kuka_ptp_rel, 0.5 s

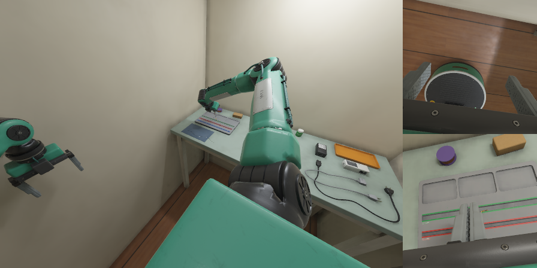R joints -39 112 4 78 67 -61 -74, 502 -843 914, 1 -69 -73, -100 0 -1, 2. L joints 89 10 -82 73 86 -97 63, 657 -22 971, 0 0 -100, 0 -100 0, 110. Torso joints 582. Camera 103 -75 1385, 43 -65 -63, -83 -56 0

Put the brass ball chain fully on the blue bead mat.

R: PTP_REL {A1 11.09, A2 2.03, A3 -2.38, A4 13.70, A5 0.85, A6 -10.64, A7 5.55}
R: GRIP(4.7)
L: PTP_REL {A1 0.00, A2 -0.08, A3 -0.01, A4 -0.10, A5 -0.01, A6 0.00, A7 -0.03}
